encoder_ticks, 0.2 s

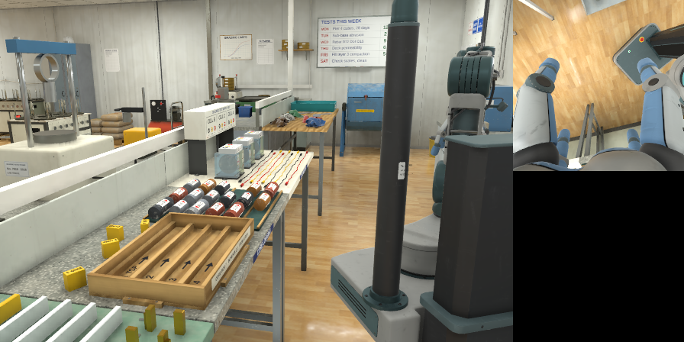R joints 62 -18 -7 97 -21 90 -113, 359 -327 282, 0 0 -100, 0 100 0, 160, tips 0 -93 158, 93 0 158, 0 93 158, -93 0 158. Torso joints 551. Base. Camera -754 592 537, 94 -22 -24, -23 -97 -1
2755,1847,1967,3154,1805,3071,761,160,0,-93,158,93,0,158,0,93,158,-93,0,158,551,0,0,2048

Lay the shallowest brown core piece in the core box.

2754,1848,1968,3151,1806,3072,761,160,0,-93,158,93,0,158,0,93,158,-93,0,158,551,52,0,2048
